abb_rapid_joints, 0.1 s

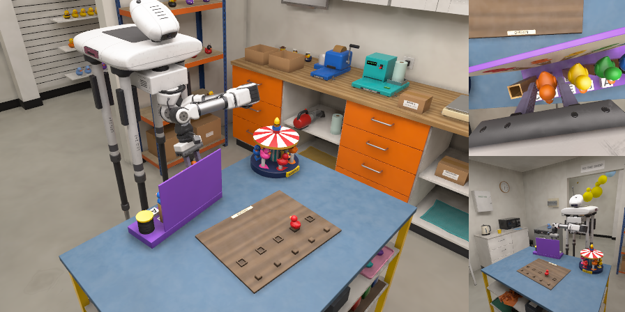R joints -44 103 75 140 -94 -94 -104, 561 -137 1038, 29 3 -96, 12 -99 0, 41. Torso joints 672. Base. Camera 1568 -889 1846, -62 60 -52, 70 72 0
MoveAbsJ [-43.7,102.9,74.7,140.3,-93.6,-93.8,-104.4], vmax, fine, tool0;
g_MoveTo 41.2;
Set_torso [672.1];
Set_base [0.0,0.0,0.0];

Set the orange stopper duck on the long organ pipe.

g_MoveTo 48.5;
Set_base [0.0,0.2,0.0];
